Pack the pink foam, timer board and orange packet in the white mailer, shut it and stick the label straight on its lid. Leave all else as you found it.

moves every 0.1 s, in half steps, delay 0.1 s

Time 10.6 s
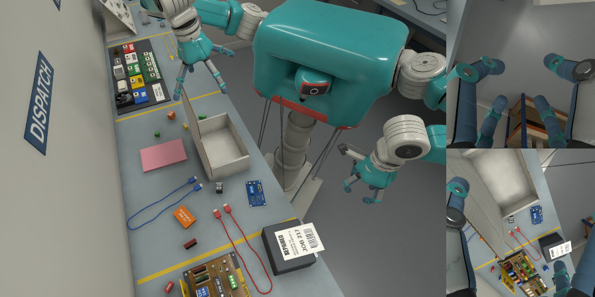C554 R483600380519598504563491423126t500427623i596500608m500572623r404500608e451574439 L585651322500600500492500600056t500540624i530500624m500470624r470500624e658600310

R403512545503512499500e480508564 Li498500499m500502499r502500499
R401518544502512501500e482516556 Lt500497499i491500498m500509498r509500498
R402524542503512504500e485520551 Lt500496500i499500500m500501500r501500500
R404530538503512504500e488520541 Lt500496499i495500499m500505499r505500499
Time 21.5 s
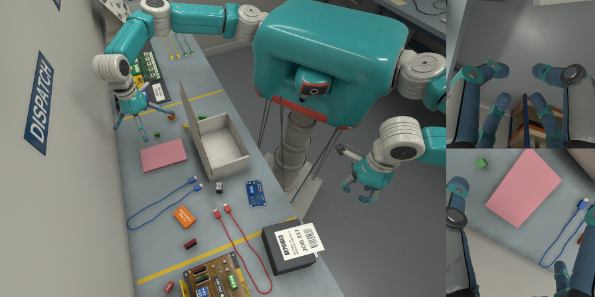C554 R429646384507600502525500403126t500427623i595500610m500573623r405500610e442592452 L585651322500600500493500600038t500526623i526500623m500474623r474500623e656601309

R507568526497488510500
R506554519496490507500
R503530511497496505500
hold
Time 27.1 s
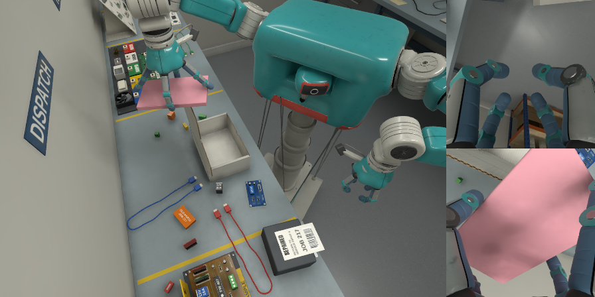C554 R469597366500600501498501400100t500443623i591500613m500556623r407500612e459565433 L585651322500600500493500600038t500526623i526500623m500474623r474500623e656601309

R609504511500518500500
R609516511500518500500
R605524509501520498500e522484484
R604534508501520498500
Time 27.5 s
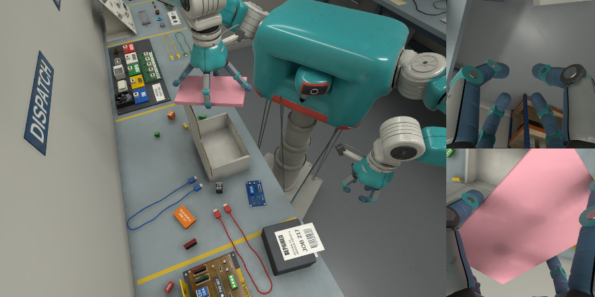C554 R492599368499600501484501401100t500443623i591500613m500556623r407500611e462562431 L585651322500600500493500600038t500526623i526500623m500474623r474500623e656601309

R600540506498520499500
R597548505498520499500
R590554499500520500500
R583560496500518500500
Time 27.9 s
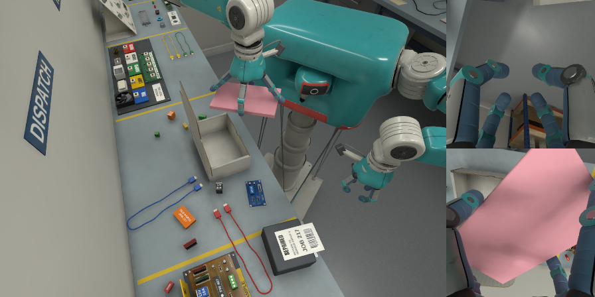C554 R514609369500600501469501405100t500443623i591500613m500556623r407500611e468559426 L585651322500600500493500600038t500526623i526500623m500474623r474500623e656601309

R573562495498518499500
R557556493498516499500
R542548492498512499500
R523526494
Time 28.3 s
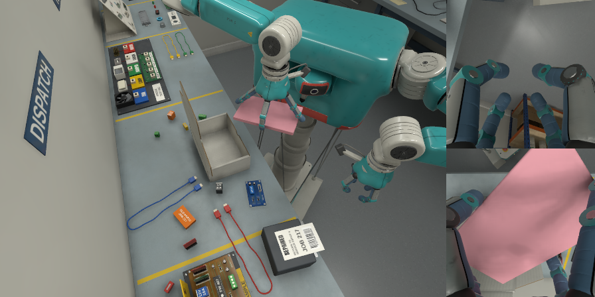C554 R528622367499600500458500409100t500443623i591500613m500556623r407500611e475561416 L585651322500600500493500600038t500526623i526500623m500474623r474500623e656601309

R509506500
R501498503
hold
hold
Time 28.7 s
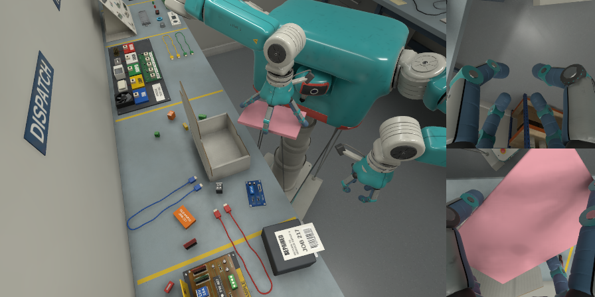C554 R530625367500600500456500410100t500443623i591500613m500556623r407500611e477562414 L585651322500600500493500600038t500526623i526500623m500474623r474500623e656601309

B500500494
B499500484
B498500471
L501496503500502500500 B498499460
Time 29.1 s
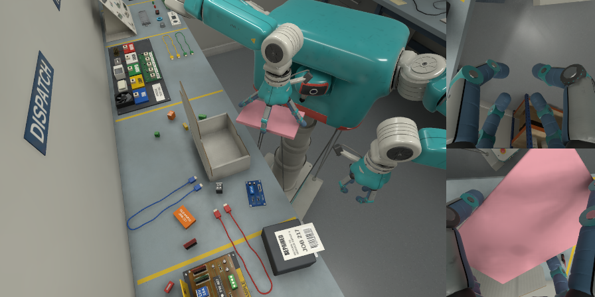C554 R528625368500600500454500411100t500443623i591500613m500556623r407500611e476562416 L582651322500600500495500600038t500526623i526500623m500474623r474500623e654601308

B497498451
B497497442
R497498501 L497498501 B497495433
R499498502500502500500 B496493427
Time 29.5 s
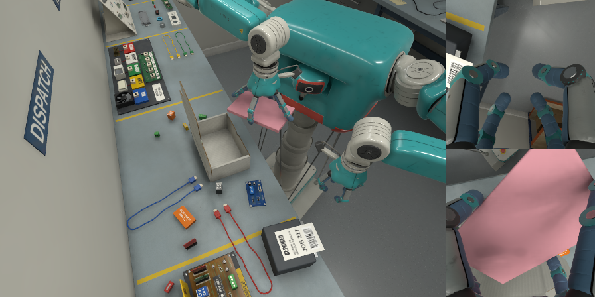C554 R521625376500600500441500419100t500443623i591500613m500556623r407500611e477562430 L567651323500600500511500599038t500526623i526500623m500474623r474500623e639601299

R499498502 B496491423
B495489418
B495487419
R500498500 B494484420
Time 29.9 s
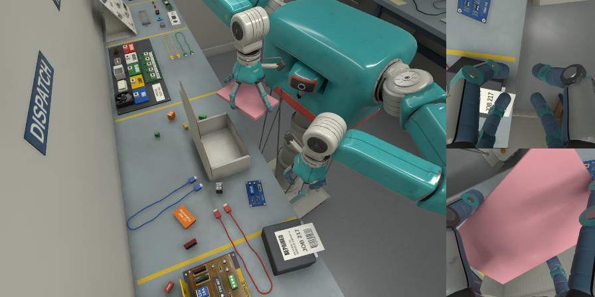C554 R512625390500600500424500435100t500443623i591500613m500556623r407500611e481562452 L545651328500600500533500595038t500526623i526500623m500474623r474500623e610601289

B493482425
B493479432
L502498501 B493477434
B494474442
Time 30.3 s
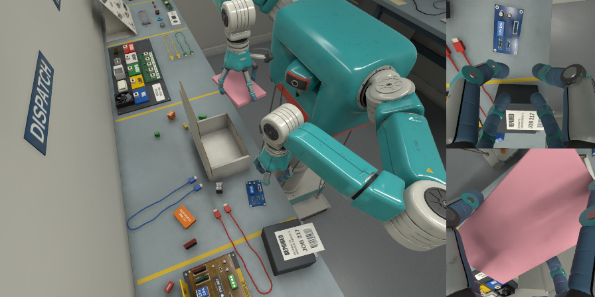C554 R507625405500600500412500452100t500443623i591500613m500556623r407500611e489562472 L526651336500600500552500585038t500526623i526500623m500474623r474500623e580601285

B495472449
B496470459
B497469470
B499468478
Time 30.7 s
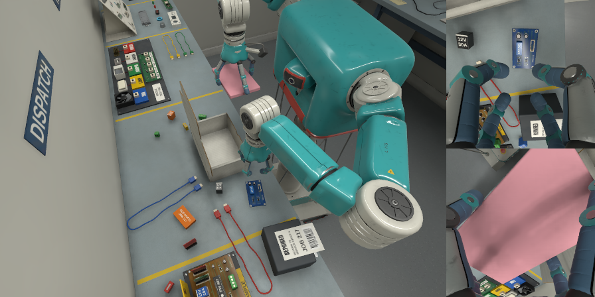C554 R505625413500600500407500463100t500443623i591500613m500556623r407500611e497562483 L516651343500600500561500579038t500526623i526500623m500474623r474500623e562602286

R504496500 L504496500
L504498500
R503498499500498500500
hold
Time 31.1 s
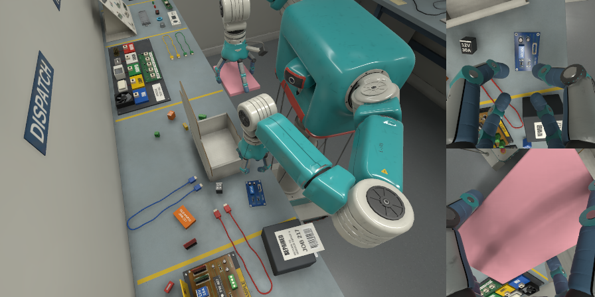C554 R506625415500600500406500465100t500443623i591500613m500556623r407500611e499562486 L516651344500600500563500577038t500526623i526500623m500474623r474500623e559601286

hold
hold
hold
hold
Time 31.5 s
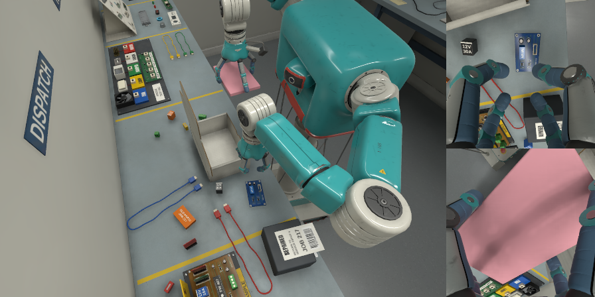C554 R506625415500600500406500465100t500443623i591500613m500556623r407500611e500562486 L515651345500600500564500577038t500526623i526500623m500474623r474500623e558601286

hold
hold
R491518482 B500500500
R483540464
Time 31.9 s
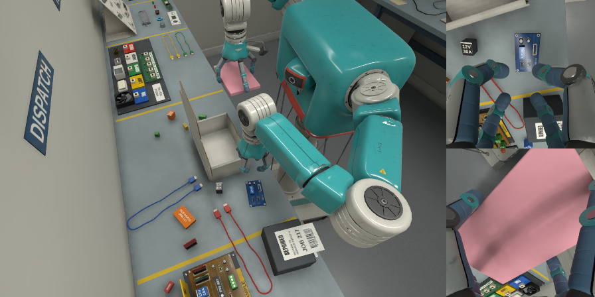C554 R506625415500600500406500465100t500443623i591500613m500556623r407500611e500562486 L515651345500600500564500577038t500526623i526500623m500474623r474500623e558601286

R477552452
R468564436500498500500 L505498494500498500500
R464570430 L506500492
R470570435 L507496499
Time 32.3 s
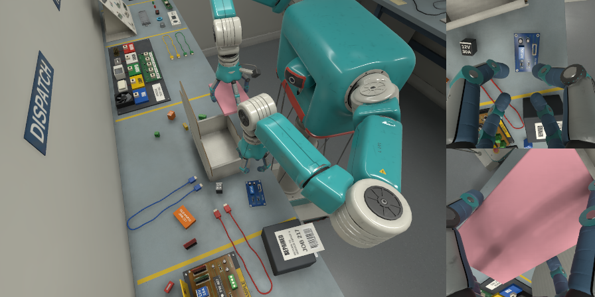C554 R499638403501600500407501464100t500443623i591500613m500556623r407500611e498570476 L516651345500600500564500577038t500526623i526500623m500474623r474500623e558601286

R469570442 L502496505
R464572443499502502500e506556440 L495498504
R466568449e510550445 L495498502500502500500
R476560459
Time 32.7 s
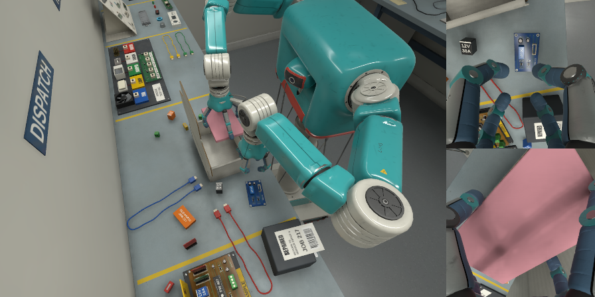C554 R491654390500600500406500465100t500443623i591500613m500556623r407500611e497583461 L515651345500600500564500577038t500526623i526500623m500474623r474500623e558602286

R488550471
R493544483
R495524493
R498506499 L499498502
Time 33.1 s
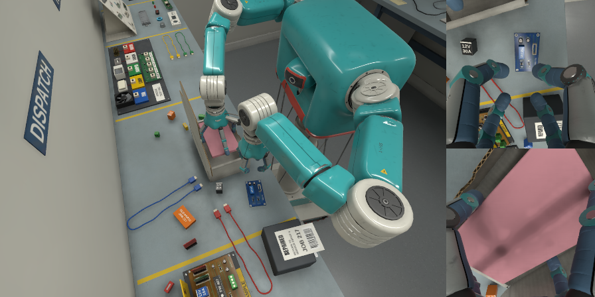C554 R489666384500600500406500465100t500443623i591500613m500556623r407500611e499593453 L515651345500600500564500577038t500526623i526500623m500474623r474500623e558601286

hold
hold
R498518495 L505522496
R497540489 L505546491
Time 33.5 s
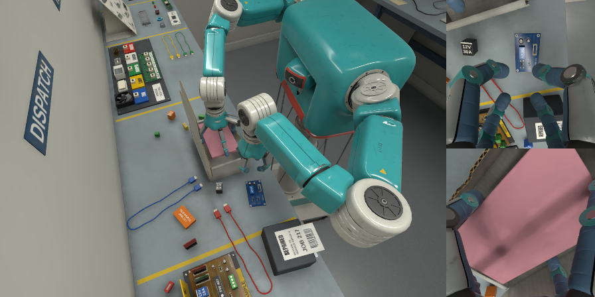C554 R488666384500600500406500465100t500443623i591500613m500556623r407500611e499594453 L515651345500600500564500577038t500526623i526500623m500474623r474500623e558602286

R499556493 L506560488
R499562497 L506564488
R502560501e505534491 L505566489
R502552501 L505566491
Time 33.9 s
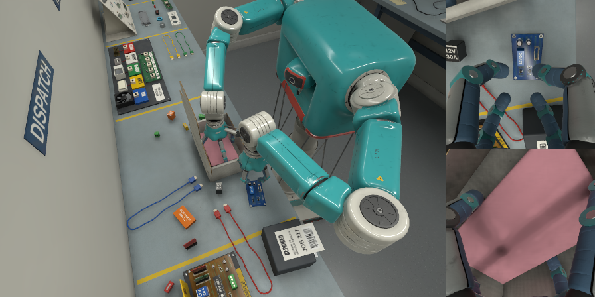C554 R487679383500600500406500465100t500443623i591500613m500556623r407500611e500602450 L516665342500600500564500577038t500526623i526500623m500474623r474500623e560607285

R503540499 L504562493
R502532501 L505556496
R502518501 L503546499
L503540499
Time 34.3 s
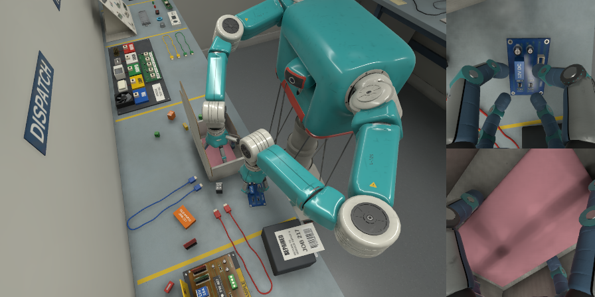C554 R488688383500600500406500465100t500443623i591500613m500556623r407500611e501608448 L517679341500600499564500577038t500526623i526500623m500474623r474500623e561614285

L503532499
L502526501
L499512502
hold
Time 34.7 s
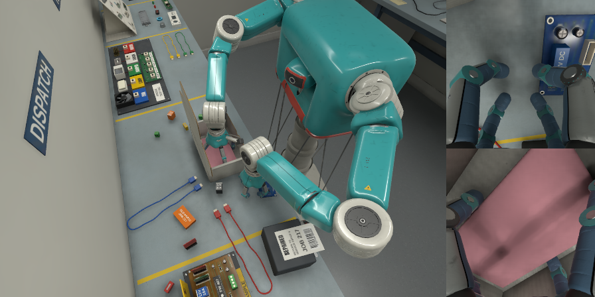C554 R488688382499600500406499465100t500443623i591500613m500556623r407500611e501608448 L517686341500600499564500577038t500526623i526500623m500474623r474500623e561619285

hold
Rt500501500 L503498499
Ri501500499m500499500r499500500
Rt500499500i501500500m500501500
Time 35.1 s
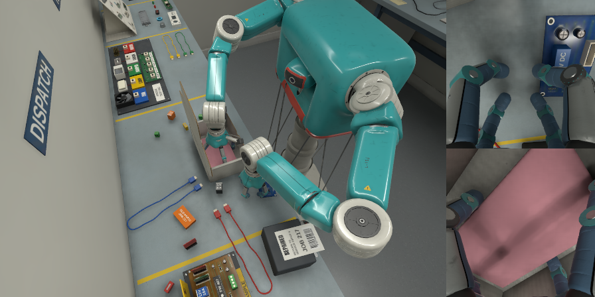C554 R488688382499600500406499465100t500443623i591500613m500556623r407500611e501608448 L517686341500600499564500577038t500526623i526500623m500474623r474500623e561619285

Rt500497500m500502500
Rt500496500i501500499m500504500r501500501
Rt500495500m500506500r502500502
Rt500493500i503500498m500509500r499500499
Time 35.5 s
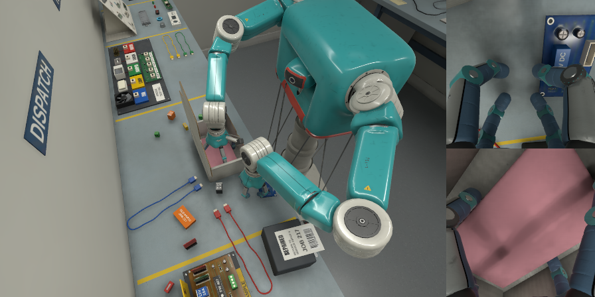C554 R488688382499600500406499465105t500440623i591500613m500558623r407500611e501608448 L517686341500600499564500577038t500526623i526500623m500474623r474500623e561619285

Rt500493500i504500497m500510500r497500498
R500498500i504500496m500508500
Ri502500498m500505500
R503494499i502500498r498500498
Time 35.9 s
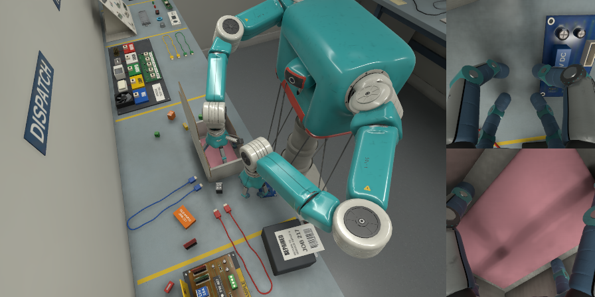C554 R487688382499600500406500465121t500433623i593500612m500567623r406500610e501608448 L517686341500600499564500577038t500526623i526500623m500474623r474500623e561619285

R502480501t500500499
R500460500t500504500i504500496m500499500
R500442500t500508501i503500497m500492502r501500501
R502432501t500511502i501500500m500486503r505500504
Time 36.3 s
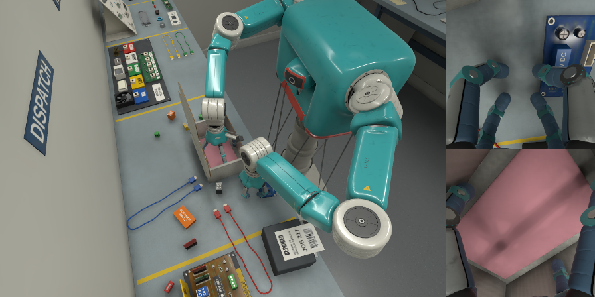C554 R487683382500600500406500465119t500435623i592500612m500567623r404500609e500606449 L516686341500600499564500577038t500526623i526500623m500474623r474500623e561619285

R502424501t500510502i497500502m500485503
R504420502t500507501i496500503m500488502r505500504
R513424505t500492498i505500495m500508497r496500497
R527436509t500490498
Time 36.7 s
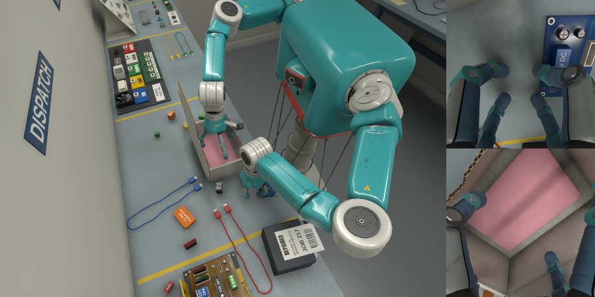C554 R488667383499600500406499465094t500446625i589500614m500553626r409500613e499597451 L516686341500600499564500577038t500526623i526500623m500474623r474500623e561619285

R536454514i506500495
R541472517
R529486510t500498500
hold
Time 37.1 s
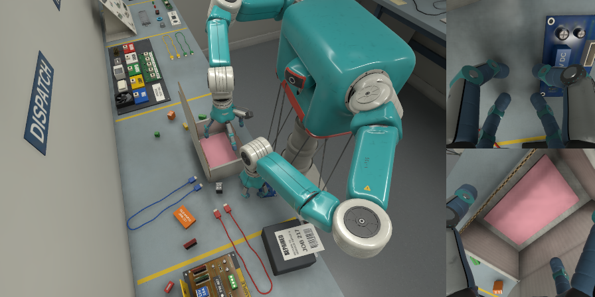C554 R495658385499600500406499465115t500436623i596500608m500564623r404500609e499589455 L517686341500600499564500577038t500526623i526500623m500474623r474500623e561619285

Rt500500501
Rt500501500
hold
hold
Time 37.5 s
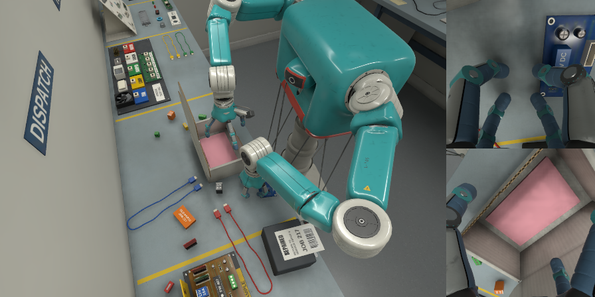C554 R495658385500600500406500465116t500435623i596500609m500565623r404500609e499589456 L516686341500600499564500577038t500526623i526500623m500474623r474500623e561619285

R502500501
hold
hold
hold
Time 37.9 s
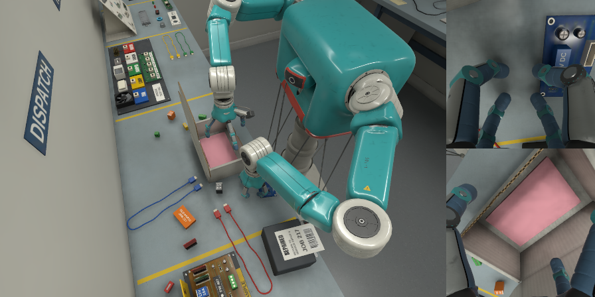C554 R495659385500600500406500465116t500435623i596500609m500565623r404500609e499589456 L516686341500600499564500577038t500526623i526500623m500474623r474500623e561619285

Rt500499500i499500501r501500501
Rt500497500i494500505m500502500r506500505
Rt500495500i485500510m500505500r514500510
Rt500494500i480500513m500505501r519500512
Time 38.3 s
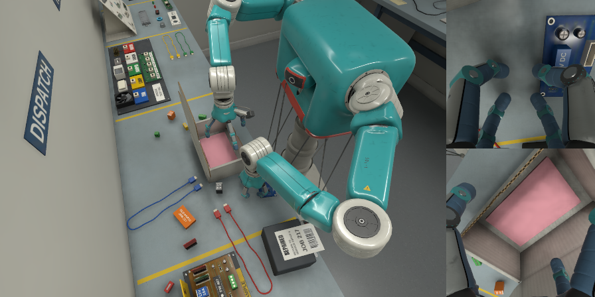C554 R495659385500600500406500465119t500433623i593500611m500566623r407500611e499589456 L516686341500600499564500577038t500526623i526500623m500474623r474500623e561619285

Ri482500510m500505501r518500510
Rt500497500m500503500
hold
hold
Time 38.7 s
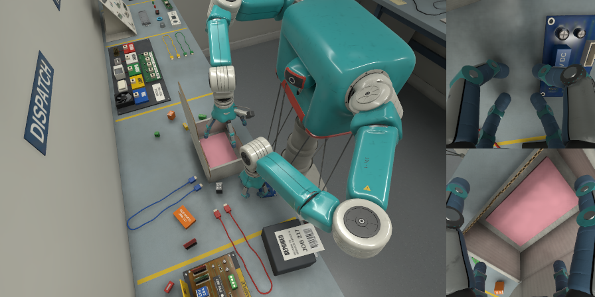C554 R495659385500600500406500465126t500428623i574500623m500572623r426500623e499589456 L516686341500600499564500577038t500526623i526500623m500474623r474500623e561619285

hold
L502478501
L502458501
L504442506502498496500
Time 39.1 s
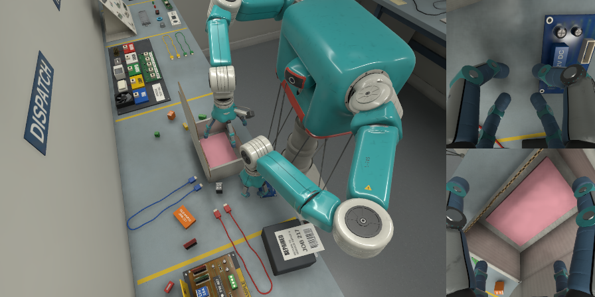C554 R495659385500600500406500465126t500427623i573500623m500572623r427500623e499589456 L517683341500600499564500577038t500526623i526500623m500474623r474500623e561618285

L507440513501498494500
L515452528501498494500
L524468541501500494500
L526482545501500494500e469500516
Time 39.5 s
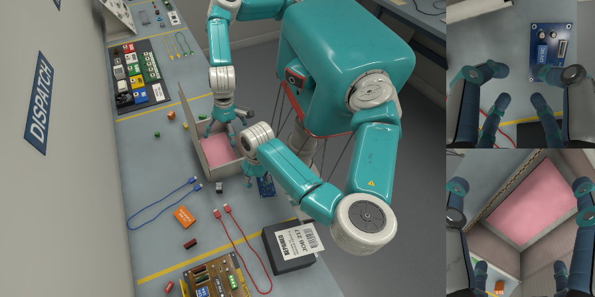C554 R495659385500600500406500465126t500427623i573500623m500572623r427500623e499589456 L519673345504600500563497578038t500526623i526500623m500474623r474500623e559613285

L522492540501498494500e468500518
R503498499 L512496524e481504511
hold
hold
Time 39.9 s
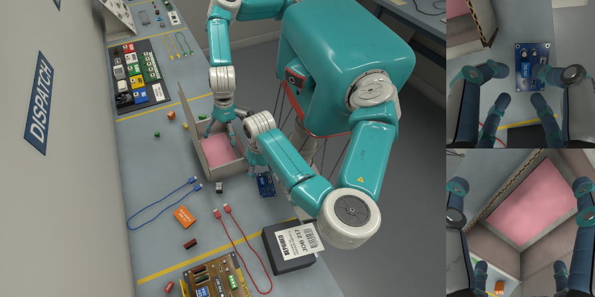C554 R495659385500600500406500465126t500427623i573500623m500572623r427500623e499589455 L522671352507600501562495578038t500526623i526500623m500474623r474500623e554613288

L503498499
L504500497499500502500
L512510490500502504500
L521524481498502508500
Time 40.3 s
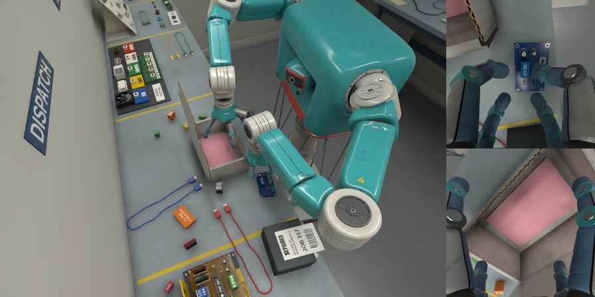C554 R495659385500600500406500465126t500427623i573500623m500572623r427500623e499589455 L523672352506600501562496578038t500526623i526500623m500474623r474500623e554614288

L521534481499500511500
L514540489500500509500
L506540496
L502534501
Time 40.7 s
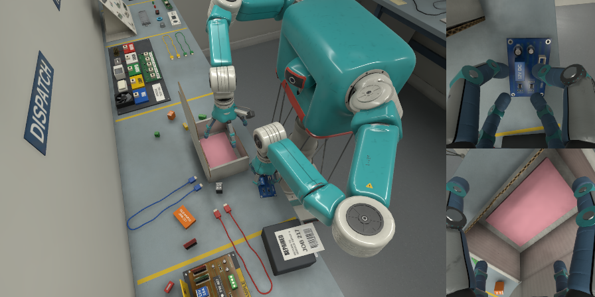C554 R496659385500600500406500465126t500427623i573500623m500572623r427500623e499589455 L526680348500600500563500578038t500526623i526500623m500474623r474500623e561616285

L502528501
L503522499
L503512499
hold
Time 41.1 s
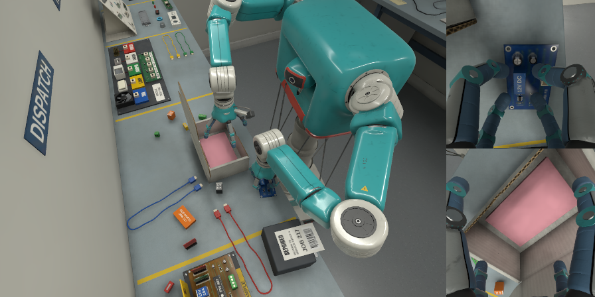C554 R496659385500600500406500465126t500427623i573500623m500572623r427500623e499589455 L526686348500600500563500578038t500526623i526500623m500474623r474500623e561620285

hold
hold
R490486524498480499500t500508500i491500500m500491500r509500500 Lt500491500i491500500m500509500r509500500
R478476547496458498500t500512500i488500500m500488500r512500500e477484553 Lt500488500i487500500m500513500r513500500
R471476561494448499500t500511500i489500500m500489500r511500500 Lt500492500i492500500m500508500r508500500
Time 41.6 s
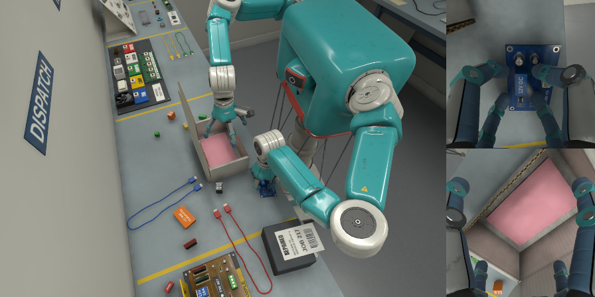C554 R495658387500600500409500459126t500429623i571500623m500570623r429500624e498588458 L526686348500600500563500578035t500524623i524500624m500476624r476500624e561621285

R472480564494446499500t500509499i489500499m500489499r510500499 Lt500495498i492500497m500508497r508500497
R472482564495446502500t500506500i489500500m500489500r510500500 Lt500493496i489500494m500511494r511500494
R470482563495448502500t500505500i489500500m500488500r511500500 Lt500491495i486500493m500514493r513500493
R468480562495446502500t500505500i488500500m500488500r511500500 Li488500494m500512494
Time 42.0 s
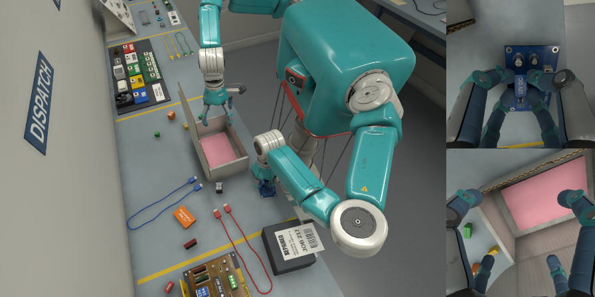C554 R488654401501600495431497427099t500443623i555500623m500555623r444500623e492586473 L526686348500600500563500578019t500516623i516500623m500484623r484500623e561620285

R465478563495446502500t500507500i488500500m500488500r511500500 L500494500
R464476560494446504500t500508500i488500500m500488500r511500500e494498569 L500478500
R464476558494446504500t500509500i488500500m500488500r512500500e497498566 L498460499
R461474554493446505500t500509500i488500500m500488500r512500500e499500558 L488446496
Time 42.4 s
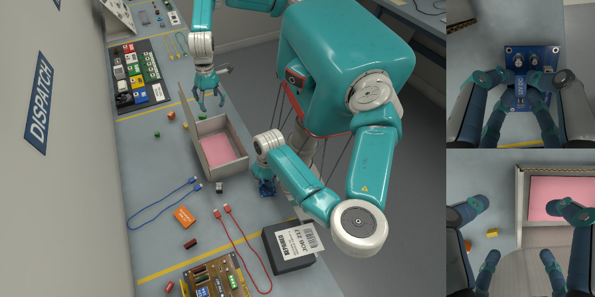C554 R481650414502600491466493406078t500450623i542500623m500541623r457500624e489587489 L526685348501600500563500578017t500515622i515500623m500485623r485500622e561620285

R458474551493446505500t500509500i488500500m500489500r512500500 L473438491500498500500
R451472547493446505500t500512500i495500500m500495500r506500500 L451436482499494502500
R448468541493448505500t500512500i495500500m500496500r506500500 L434442475499492502500
R445468537492446507500t500509500i499500500m500499500r502500500 L419450470500490500500
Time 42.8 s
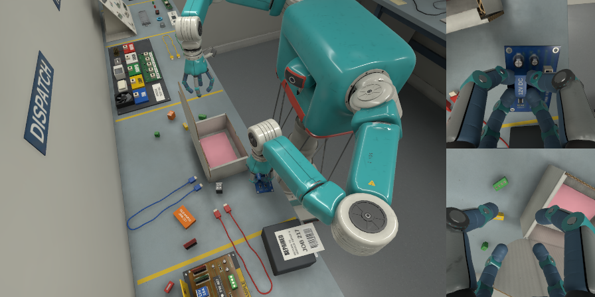C554 R471644425503599487505487401054t500462623i529500623m500529623r469500624e489588501 L520672346500600500561500579017t500515622i515500623m500485623r485500622e560612285

R445468532491446509500t500502499i492500498m500492498r509500498 L414458474500490500500
R442468529491446509500t500503500i499500500m500498500r502500500 L426462496500490500500
R442468524493448510500t500503499i497500499m500497499r504500499 L446466526499488502500
R440468521492448512500t500507499i494500498m500494498r507500498e499500493 L479474559499488502500
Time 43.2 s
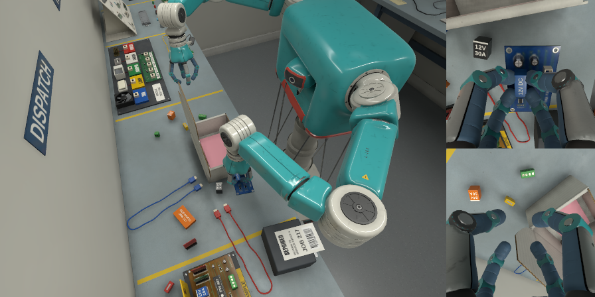C554 R459638432504598482544482412042t500470623i525500623m500525622r475500623e489590506 L503663342500600500556500583017t500515622i515500623m500485623r485500622e553610289

R441472519492448512500t500501500i499500500m500501500r500500499e498498486 L506486584499490502500e444500539
R444478516492450512500t500500501i503500501m500503501r497500501 L497492593499490502500
R452488511493458510500 L474494590500490500500
R471496508495476506500 L454498576502490501500
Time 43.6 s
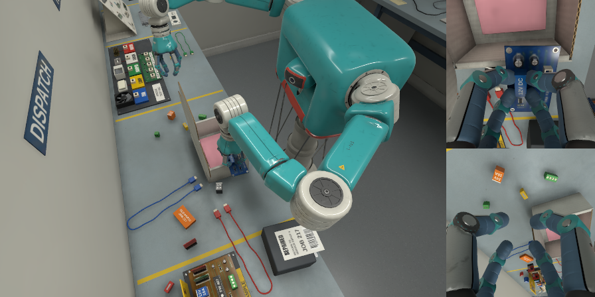C554 R446632436504597478575482436037t500473623i524500622m500524622r477500622e489590503 L500660358500600500548501587017t500515622i515500623m500485623r485500622e540610297

R492496503498492504500 L449500559502492501500
Rr499500500 L456502542500494500500
L465506529500494500500
L478504516
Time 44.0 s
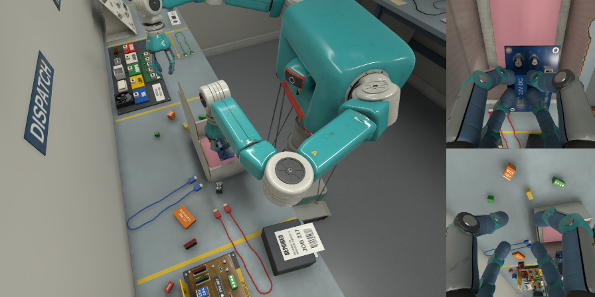C554 R442632437504597476582483445040t500473623i527500623m500526623r474500623e489591501 L490660372500600500543500590017t500515622i515500623m500485623r485500622e528612310

hold
hold
hold
R502498501
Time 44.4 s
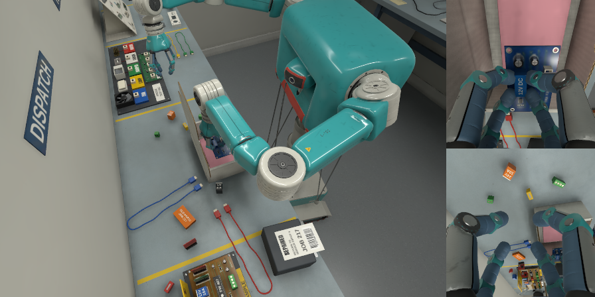C554 R442632437504597476582483445040t500473623i527500623m500526623r473500623e489591501 L487661374500600500541500591017t500515622i515500623m500485623r485500622e526612313

L502502501i489501495r511501495
L505518503i489501495r511501495
L507538504500502500500i489501495r511501495
L505552503i489501495r511501495
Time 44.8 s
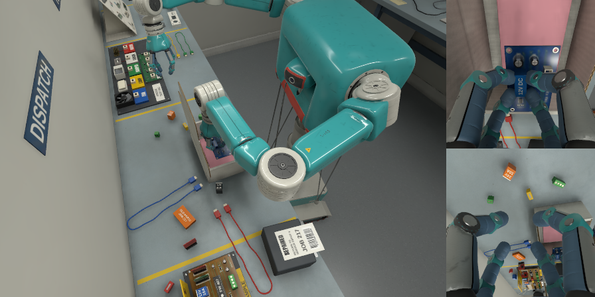C554 R442632437504597476582483445040t500473623i527500623m500526623r473500623e489591501 L487663374500600500541500591017t500515622i515500623m500485623r485500622e526613312

L502558501i489501494r511501494
L502556501i489501494r511501494
L502550501i489501495r511501495
L503540499i489501495r511501495
